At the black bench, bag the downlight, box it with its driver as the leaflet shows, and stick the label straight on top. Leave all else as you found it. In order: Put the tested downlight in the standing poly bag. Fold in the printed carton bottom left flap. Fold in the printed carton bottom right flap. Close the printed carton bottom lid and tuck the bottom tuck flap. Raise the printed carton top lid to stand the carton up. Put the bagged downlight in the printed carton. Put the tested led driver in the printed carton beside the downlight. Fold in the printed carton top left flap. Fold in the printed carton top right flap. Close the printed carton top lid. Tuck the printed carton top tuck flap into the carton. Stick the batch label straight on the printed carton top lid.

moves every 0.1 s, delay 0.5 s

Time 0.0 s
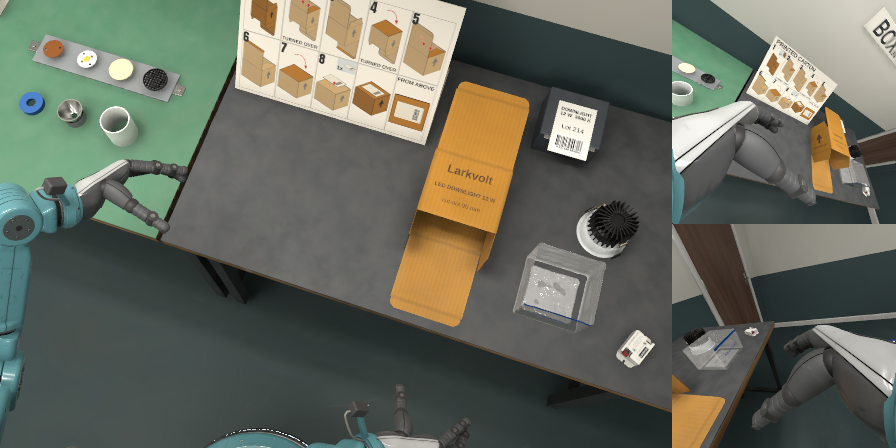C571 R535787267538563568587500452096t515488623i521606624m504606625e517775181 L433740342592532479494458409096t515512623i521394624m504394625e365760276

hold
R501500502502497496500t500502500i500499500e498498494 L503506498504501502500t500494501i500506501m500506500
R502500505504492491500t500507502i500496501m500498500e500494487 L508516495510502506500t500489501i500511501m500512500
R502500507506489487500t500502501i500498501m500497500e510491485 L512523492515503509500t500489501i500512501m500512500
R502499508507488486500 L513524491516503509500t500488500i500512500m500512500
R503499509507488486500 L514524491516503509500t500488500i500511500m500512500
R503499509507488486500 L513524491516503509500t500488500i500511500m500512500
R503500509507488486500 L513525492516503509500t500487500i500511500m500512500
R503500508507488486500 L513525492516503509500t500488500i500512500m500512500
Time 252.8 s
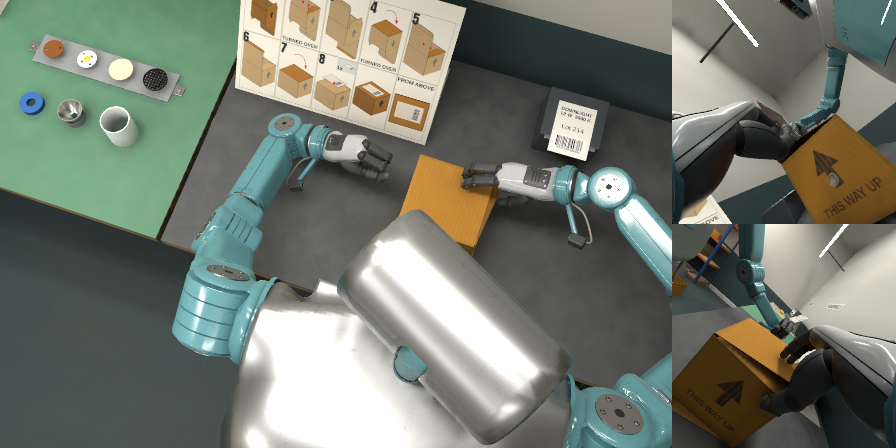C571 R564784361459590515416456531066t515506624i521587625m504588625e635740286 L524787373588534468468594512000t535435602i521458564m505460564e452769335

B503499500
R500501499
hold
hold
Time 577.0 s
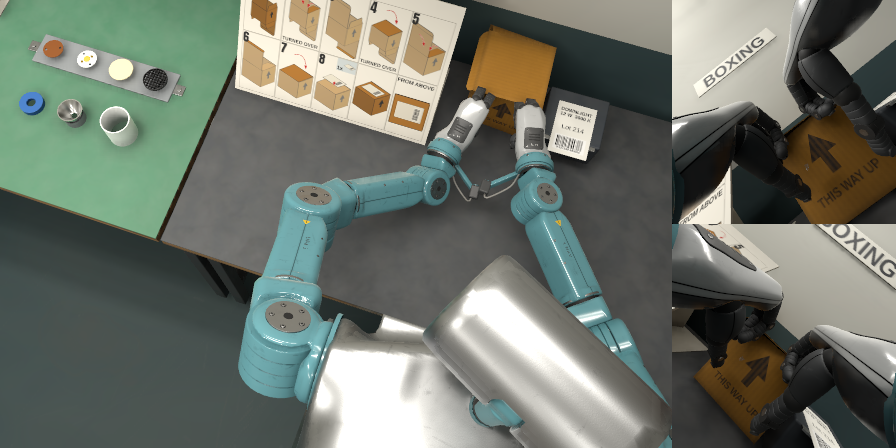C571 R585793406507572569507431572035t515483621i519530588m508536584e603767287 L569791413544548576476588459022t511507624i519469593m508472594e486754339

Rm498498503
Rm499499503 L501503505m500499501
Rm501502502
Rm503505501
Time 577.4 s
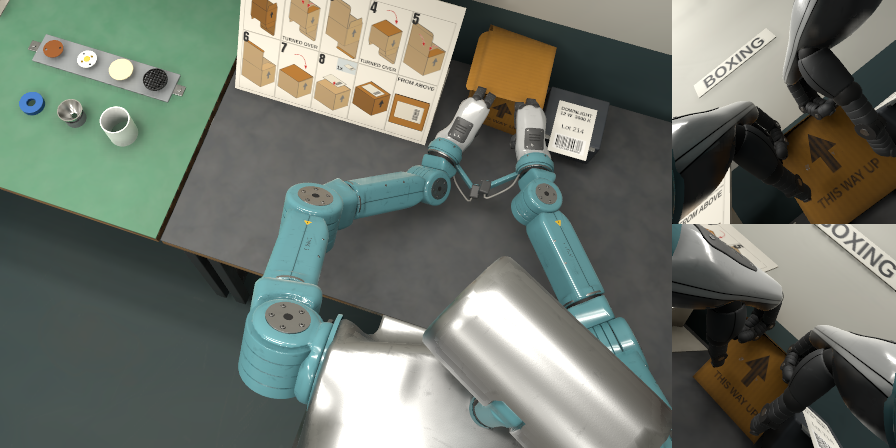C571 R585793406507572569507431572034t515483621i519530588m505533587e603767287 L569791413544548576476588459022t511507624i519469593m508472593e486754339

Rm502507502
Rm502507502
Rm501507503 Lm500499501
Rm501506505
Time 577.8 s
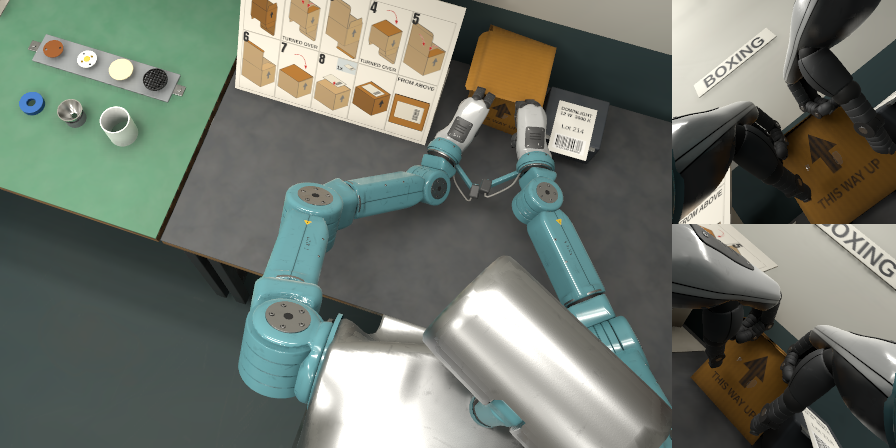C571 R585793406507572569507431572032t515483621i519530588m504530587e603766287 L569791413544548576476588459021t511507624i519469593m509473592e486754339

Rm499504508
R503504505m498502507 L501504505
Rm497500506 L501504506
R503505507m498499504 L501505507
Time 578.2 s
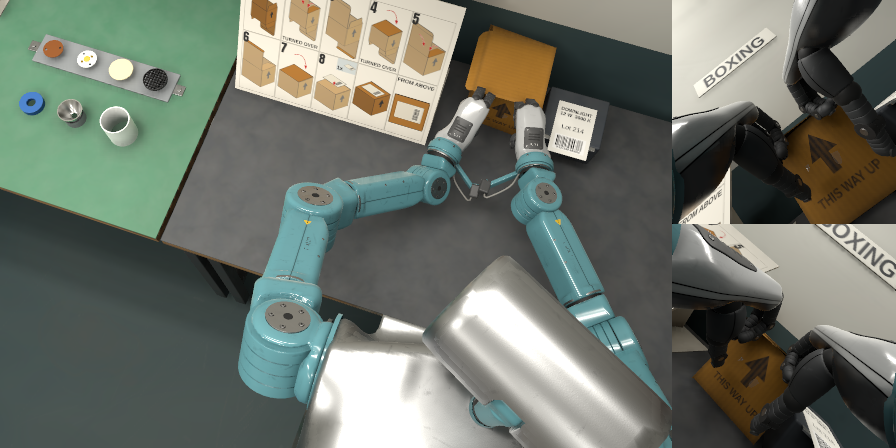C571 R585793406507572569507431572034t515483621i519530588m507535584e603767287 L569791413544548576476588459021t511507624i519469593m509473592e486754339

Rm498498503 L502505508
Rm499499504
R502506506m500501504 L502505507
Rm502503504
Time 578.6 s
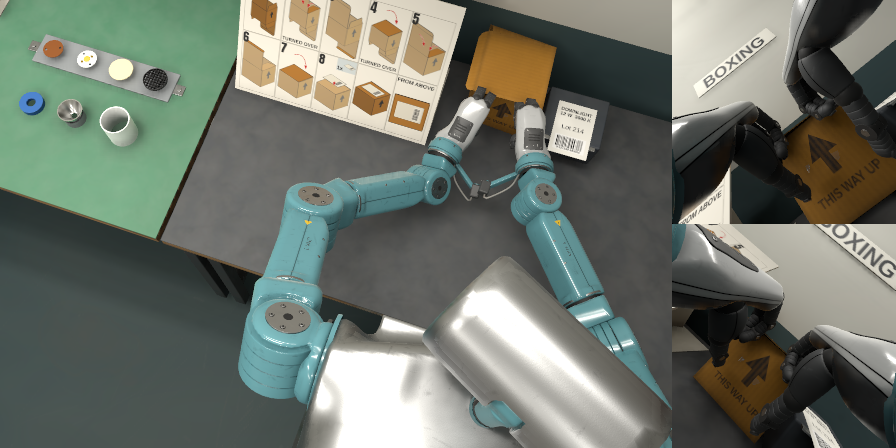C571 R585793406507572569507431572034t515483621i519530588m506534587e603767287 L569791413544548576476588459021t511507624i519469593m509473592e487754339

Rm502506503 Lm500499502
Rm502507502
Rm502507502
Rm501507503
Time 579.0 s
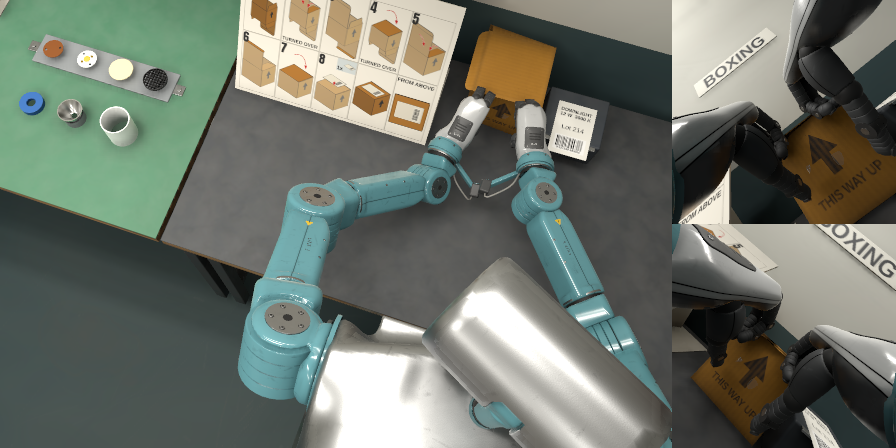C571 R585793406507572569507431572032t515483621i519530588m504530587e603766288 L569791414544547576476588459021t511507624i519469593m509474590e487754339

Rm500506506
Rm498505509 Lm500499502
Rm497504509
Rm497503508
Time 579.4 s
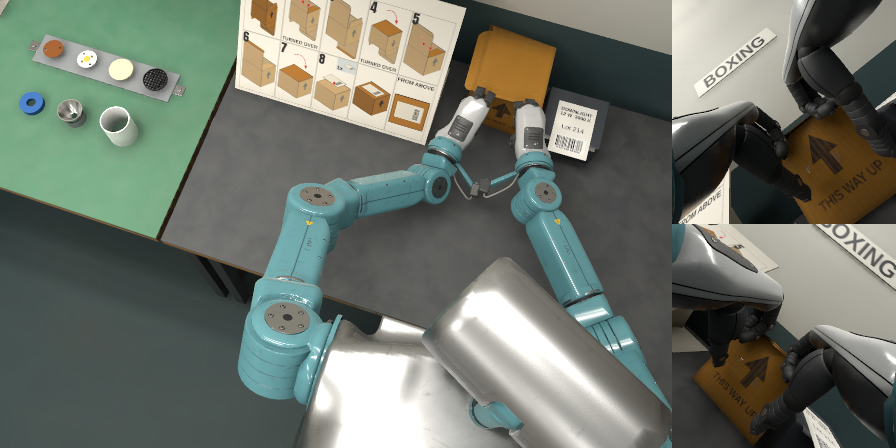C571 R585793406507572569507431572034t515483621i519530588m507533584e603766288 L569791414544547576476588459020t511507624i519469593m510475589e487754339

Rm498503508
Rm498502507
Rm500502507 Lm500499501
Rm501502506
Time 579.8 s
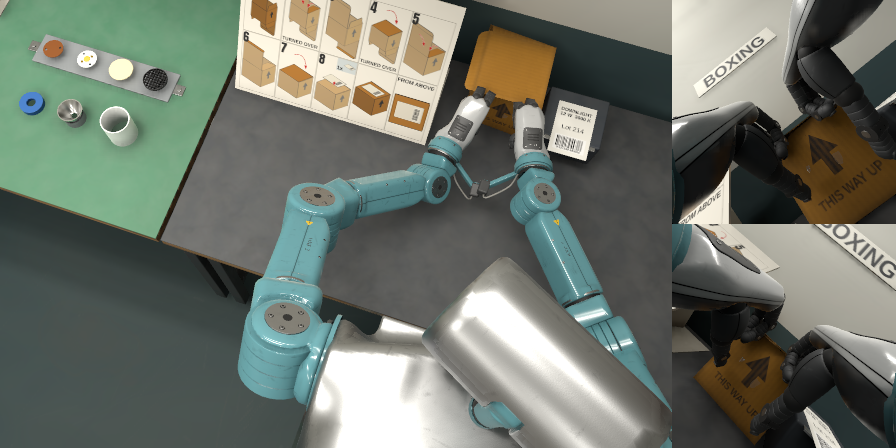C571 R585793406507572569507431572034t515483621i519530588m506534585e603767287 L569791414544547576476588459020t511507624i519469593m510475589e487754339

Rm502503505
Rm502504503
Rm502505501
Rm502506500 Lm500499501
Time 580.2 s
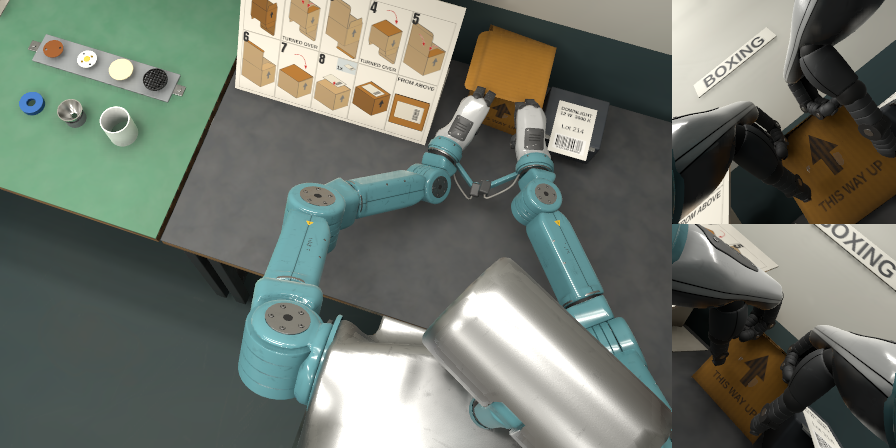C571 R585793406507572569507431572033t515483621i519530588m504532588e603767287 L569791414544547576476588459020t511507624i519469593m510475589e487754339

Rm501506501
Rm499506504
Rm497504508
hold
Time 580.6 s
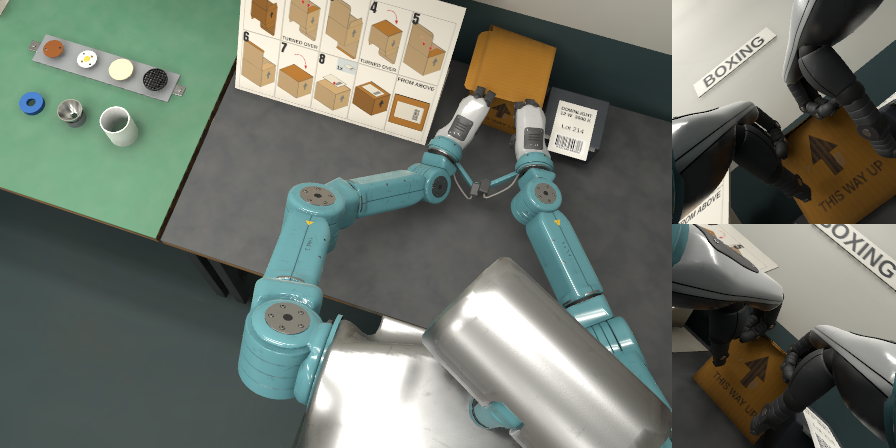C571 R585793406507572569507431572033t515483621i519530588m506532586e603766288 L569791414544547576476588459020t511507624i519469593m510475588e487754339

hold
Rm498503508 Lm500500501
Rm499502507
hold
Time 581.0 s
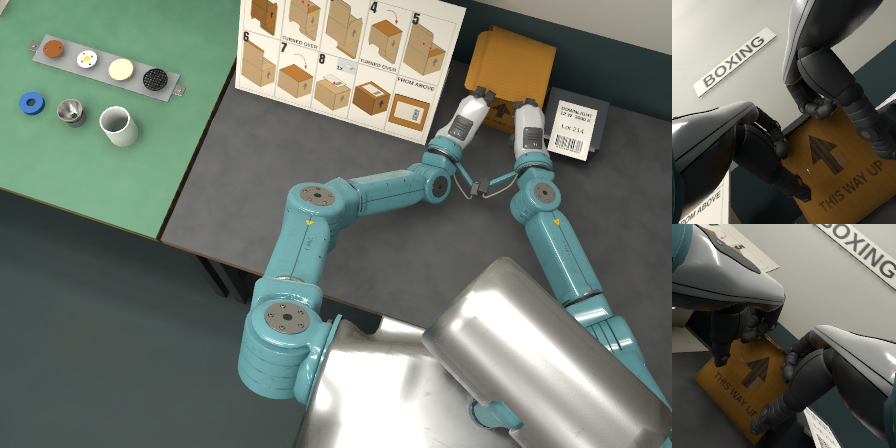C571 R585793406507572569507431572034t515483621i519530588m507535583e603766288 L569791414544547576476588459020t511507624i519469593m510475587e487754339

Rm502502506
hold
Rm502504505
Rm502505503
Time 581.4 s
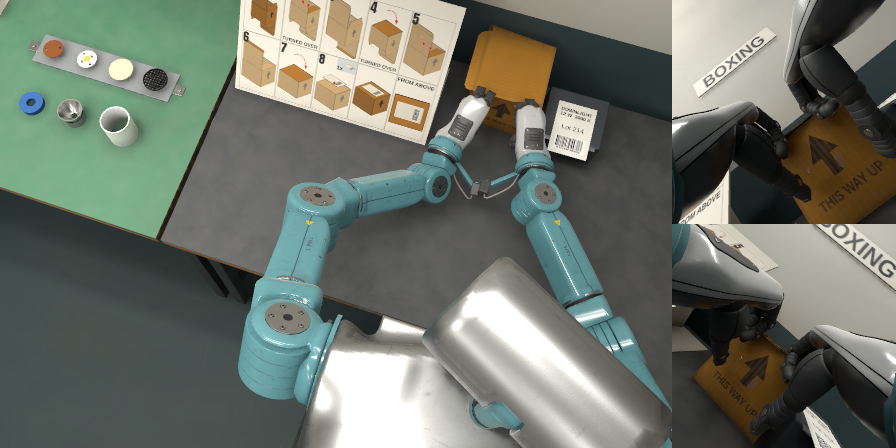C571 R585793406507572569507431572034t515483621i519530588m504533587e603767287 L569791414544547576476588459020t511507624i519469593m510475587e487754339

Rm501506502
Rm500506501
Rm498506503
Rm497505505 Lm500500501
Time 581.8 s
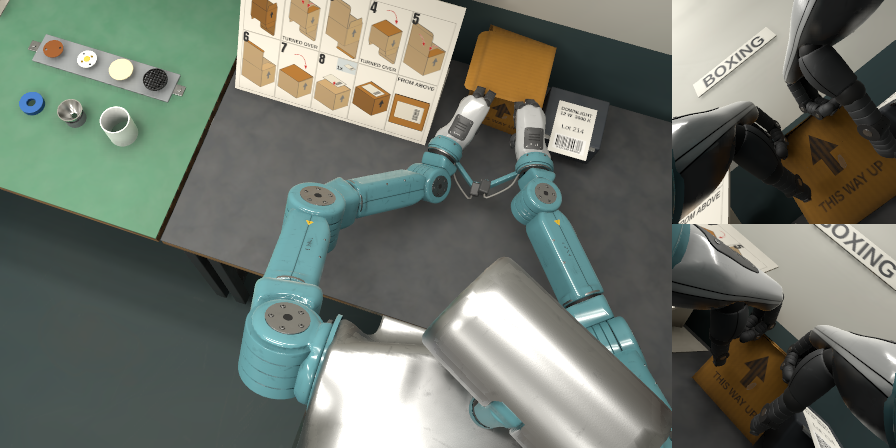C571 R585793406507572569507431572033t515483621i519530588m506532588e603767287 L569791414544548576476588459020t511507624i519469593m510476587e487754339

Rm498504508
Rm498503508
Rm499503508
Rm500503507
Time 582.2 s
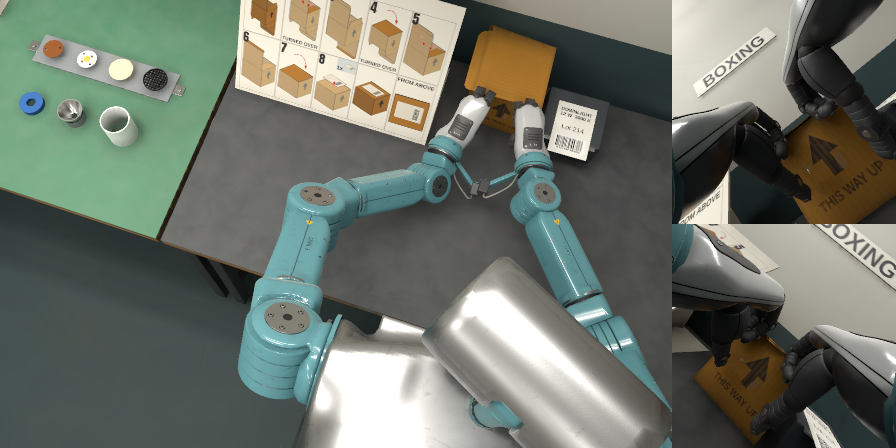C571 R585793406507572569507431572034t515483621i519530588m507534584e603766288 L569791414544548576476588459020t511507624i519469593m510476587e487754339

Rm502502507
Rm502502507
Rm502502506
Rm502504505
